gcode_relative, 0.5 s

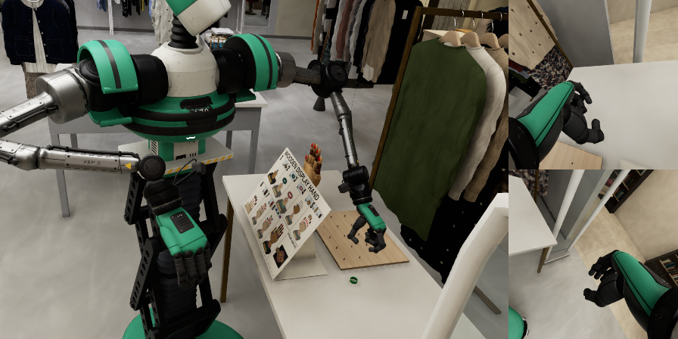R 392 -187 345, -1 0 -100, 99 17 -1, 28, tips 15 25 124, 21 69 125, 4 68 125, -12 69 122, -28 71 109. L 406 395 164, 8 -29 -95, -98 -20 -3, 21, tips 17 -21 106, 17 -71 107, 6 -43 73, -10 -40 65, -21 -39 59. Base. Camera 941 -509 937, -67 56 -48, 60 80 10

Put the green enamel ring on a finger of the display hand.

T1 G91 G1 X0.0 Y0.0 Z0.0 A0.0 B0.0 C0.0 S28.3
T2 G91 G1 X-14.3 Y28.1 Z-97.0 A-4.5 B-0.1 C5.6 S21.9
T2 M100 (thumb) 0.5 -2.0 1.2
T2 M100 (index) 0.5 -0.1 0.5
T2 M100 (middle) -0.7 0.0 -0.1
T2 M100 (ring) 0.0 -0.7 0.1
T2 M100 (little) -0.2 0.0 -0.4
